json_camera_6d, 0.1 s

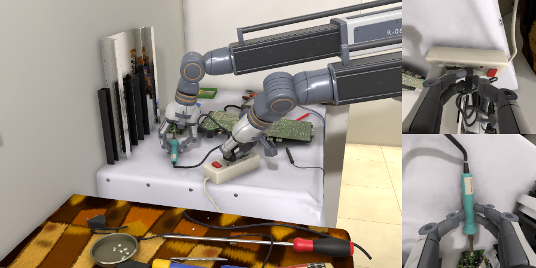R -74 38 1132, -22 85 48, -98 -17 -14, 13, tips 0 -15 144, 12 15 146, -12 16 146. L 78 44 999, -33 52 79, -80 29 -53, 7, tips 0 13 145, 12 -12 146, -12 -12 146. Camera 489, -3 -92 -38
{"right": {"position": [-0.074, 0.038, 1.132], "rotation": [0.035, 0.499, -0.866, -0.975, -0.172, -0.139], "gripper": 0.013, "thumb": [0.000, -0.015, 0.144], "index": [0.012, 0.015, 0.146], "middle": [-0.012, 0.016, 0.146]}, "left": {"position": [0.078, 0.044, 0.999], "rotation": [0.504, 0.802, -0.320, -0.797, 0.290, -0.529], "gripper": 0.007, "thumb": [0.000, 0.013, 0.145], "index": [0.012, -0.012, 0.146], "middle": [-0.012, -0.012, 0.146]}}

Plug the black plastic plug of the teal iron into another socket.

{"right": {"position": [-0.073, 0.038, 1.132], "rotation": [0.035, 0.499, -0.866, -0.975, -0.172, -0.139], "gripper": 0.000, "thumb": [0.000, -0.002, 0.138], "index": [0.012, 0.005, 0.142], "middle": [-0.012, 0.005, 0.142]}, "left": {"position": [0.078, 0.045, 0.999], "rotation": [0.501, 0.805, -0.316, -0.798, 0.289, -0.530], "gripper": 0.000, "thumb": [0.000, -0.020, 0.123], "index": [0.012, 0.015, 0.132], "middle": [-0.012, 0.014, 0.132]}}
